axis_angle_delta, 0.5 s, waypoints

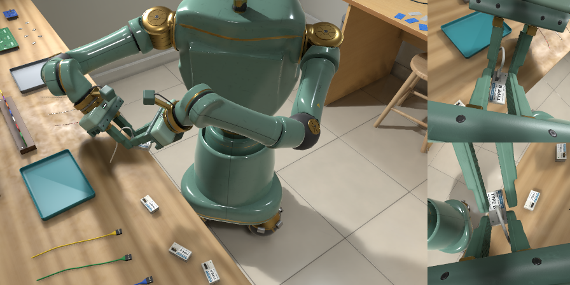R 527 -210 148, 4 64 -77, 100 -7 -1, 24. L 535 -183 170, -7 -77 -63, -100 8 1, 22. Camera 1157 110 809, -70 -12 -70, -18 98 1

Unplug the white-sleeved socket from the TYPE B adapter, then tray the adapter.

right position: 0.0 0.0 0.0; gripper: 0.0
left position: -0.1 -0.9 -0.8; rotation: -0.23 0.12 0.97 0.1
